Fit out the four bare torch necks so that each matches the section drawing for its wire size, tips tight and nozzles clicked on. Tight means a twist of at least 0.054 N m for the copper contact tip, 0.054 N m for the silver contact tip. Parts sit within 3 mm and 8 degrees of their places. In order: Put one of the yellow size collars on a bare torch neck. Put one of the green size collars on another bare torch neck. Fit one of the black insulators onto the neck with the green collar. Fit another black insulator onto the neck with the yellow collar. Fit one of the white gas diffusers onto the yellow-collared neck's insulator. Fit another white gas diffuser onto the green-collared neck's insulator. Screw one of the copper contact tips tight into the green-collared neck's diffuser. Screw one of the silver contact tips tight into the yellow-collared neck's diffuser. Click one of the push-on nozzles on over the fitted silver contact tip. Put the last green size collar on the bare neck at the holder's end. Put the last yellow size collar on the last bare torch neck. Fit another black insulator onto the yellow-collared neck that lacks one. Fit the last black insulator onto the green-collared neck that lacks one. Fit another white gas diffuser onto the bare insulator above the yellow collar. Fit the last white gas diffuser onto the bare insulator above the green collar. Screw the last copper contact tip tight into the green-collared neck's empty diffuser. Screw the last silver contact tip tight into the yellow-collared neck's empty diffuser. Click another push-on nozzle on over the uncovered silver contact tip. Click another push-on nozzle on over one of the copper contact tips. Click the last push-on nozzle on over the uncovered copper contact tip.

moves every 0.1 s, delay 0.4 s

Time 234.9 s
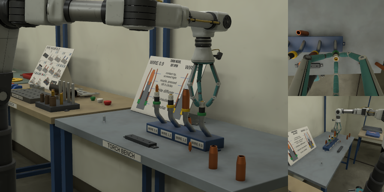C510 R555580672500600496509496400028t500480700i518510700m483510699e496499607

R480491484501543499500t500502500i498499500m501499500
R480500483501553499500m500499500
R481506484501557499500
R485512488501558499500
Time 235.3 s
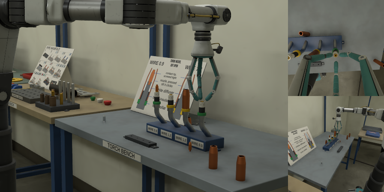C510 R553573671500600496503496400027t500480700i517510700m483510699e495497605

R488516491501559499500e494502487
R491520493501559499500e495503491
R493523495502557499500e496502492
R495530496501550500500
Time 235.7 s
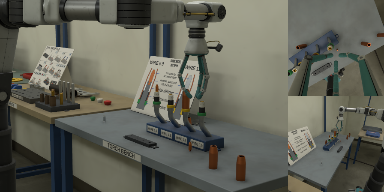C510 R547572665500600498447498415022t500482700i515509700m485508699e492498596

R496536498501540500500
R497544500501525500500
R498548500
R498545500
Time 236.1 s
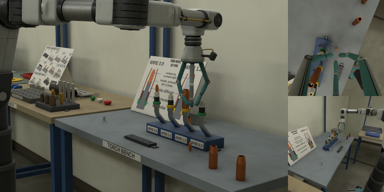C510 R544580662500600499404500471022t500482700i515509700m485508699e490498592

R499537500
R498527500
R498517500
R498508500
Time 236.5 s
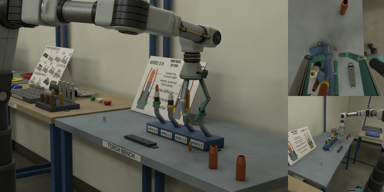C510 R544595662500600500400500507022t500482700i515509700m485508699e490501593

R498503500
hold
hold
hold
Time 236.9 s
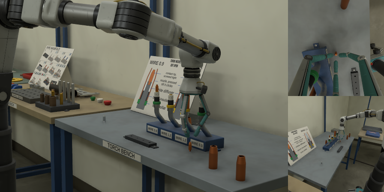C510 R544606662500600500400500508022t500482700i515509700m485508699e491504595

R499503500
R499509500500501500500
R499518500
R499523500
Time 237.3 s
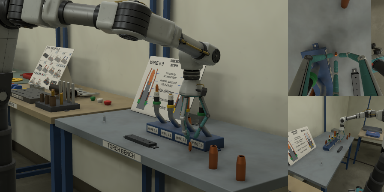C510 R544607662500600500400500508022t500482700i515509700m485508699e491505595

R499520500
R498512500
R498504500
hold
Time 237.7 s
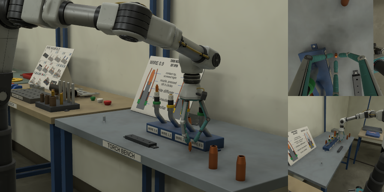C510 R544612662500600500400500508022t500482700i515509700m485508699e491506596

hold
Rt500503500i497498500m502500500
Rt500505500i495497500m504498500
Rt500505500
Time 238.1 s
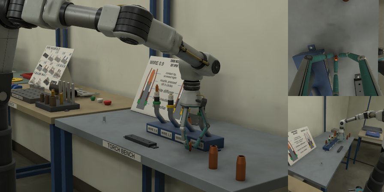C510 R544617662500600500400500509022t500482700i515509700m485508699e492508598

Rt500505500i495497500m504498500
Rt500505500i495497500m504498500
Rt500505500i495497500
Rt500502499i498499499m501500500
Rt500507497i490494496m508495497
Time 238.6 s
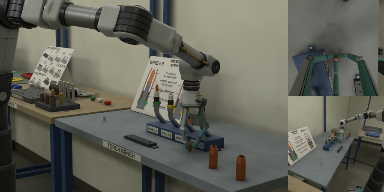C510 R544617662500600500400500509013t500487700i511506700m488507699e492508598

Rt500513495i483490492m516490493
Rt500516493i478487489m521487490
Rm521488490
Rt500515494i480487490
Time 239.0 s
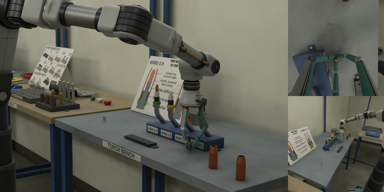C510 R544617662500600500400500509008t500490700i508505701m490506700e492508598

Rt500512496i483489492m517490493
Rt500510497i486491493m514492494
hold
hold
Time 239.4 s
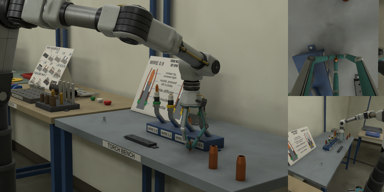C510 R544617662500600500400500509005t500492698i507505699m491505699e492508598

R499490500
R499480500
R499464500
R498452500
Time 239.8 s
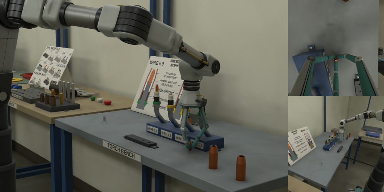C510 R544617662500600500400500509006t500491699i507505699m490505699e492508598

R498446500
R498446500500498500500
R498454500499487500500
R498462500499473500500
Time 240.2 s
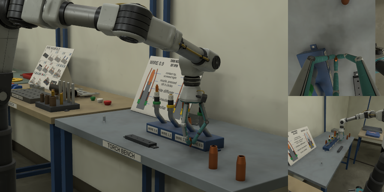C510 R544611662500600500400500508006t500491699i507505699m491505699e491506596

R499471501499458500500e501492500
R500476501500448500500
R500479502500442501500t500511496i485490493m516492493
R500481502500440500500t500513495i483489492m518491492
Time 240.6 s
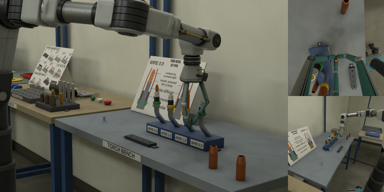C510 R544593662501600501400501504006t500491699i507505699m491505699e489502592

R500483502500439500500t500514495i481488491m520490491
R501484502500438500500t500515494i480488490m521489490
R501485502499438500500
R502485503500438500500
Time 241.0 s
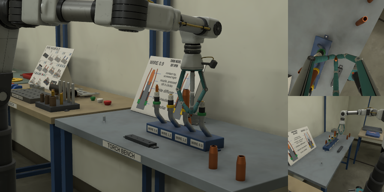C510 R544584662500600500414500448006t500491699i507505699m491505699e489499592

R502485504500438500500
R502485504500438500500e502495503
R502485504500438499500
R503485505500438500500
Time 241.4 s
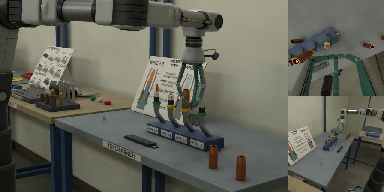C510 R545578663500600500474500404005t500492699i507504699m491505699e490499593

R504485505500438500500
R505485506500439500500
R506484507500439500500
R507482508500442500500
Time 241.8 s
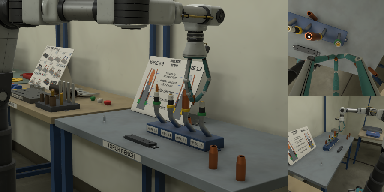C510 R546574664500600500548500412005t500492699i507504699m491506699e491497594

R510482511500453500500
R512483513500466499500
R512494513500481499500
R509507510t500509497i485491493m514492494e506500514
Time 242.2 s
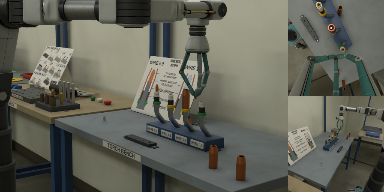C510 R549569666500600500595500469005t500492699i507504699m491506699e492497597

R505514506e504500509
R502514502e502502505
R499508500
R498503500
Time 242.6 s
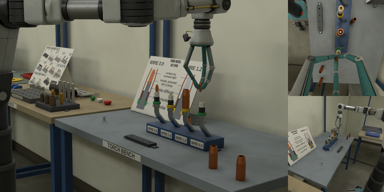C510 R553564670500600500599500516005t500492699i507504699m491506699e494496602

hold
hold
hold
hold
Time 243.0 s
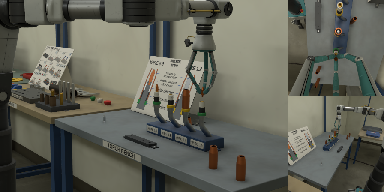C510 R555569672500600500598500518006t500491699i507504699m491505699e495496605

hold
R498501501
R497504501
R497507501
R498509500
R498507500
R498505500
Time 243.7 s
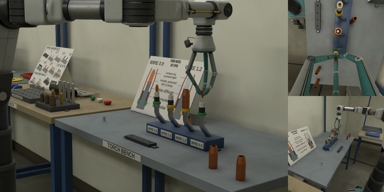C510 R555570672500600500598500517006t500491699i507504699m491505699e495496605

hold
R498500500500504500500
R499500500500524500500i485492494
R499500500500548500500t500511496i484491493m516492493
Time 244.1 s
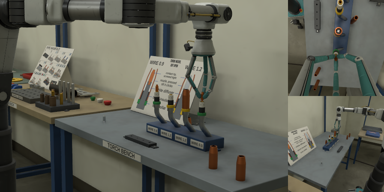C510 R555573672500600500598500517006t500491699i507504699m491505699e495497605

R499500500500564500500t500512496i482490492m517490492
R499500500500571500500t500514495i480489491m519489491
R499500500500572500500t500515495i479489490m520488491
R498500500500573500500e500498500
